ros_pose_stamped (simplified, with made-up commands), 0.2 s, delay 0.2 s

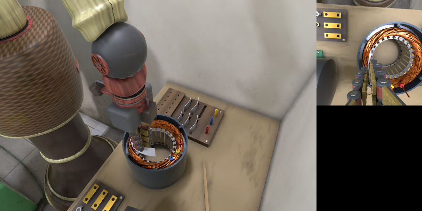R 354 -431 222, 1 1 -100, 66 75 2, 3. Camera 335 -710 684, 16 63 -76, 95 -29 -4
pose: {position: {x: 0.3543, y: -0.4305, z: 0.2215}, orientation: {x: 0.352, y: 0.936, z: 0.007, w: 0.003}}
gripper: {position: 0.0033}

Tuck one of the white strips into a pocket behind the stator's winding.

pose: {position: {x: 0.3370, y: -0.4431, z: 0.1978}, orientation: {x: 0.397, y: 0.918, z: 0.002, w: -0.001}}
gripper: {position: 0.0000}
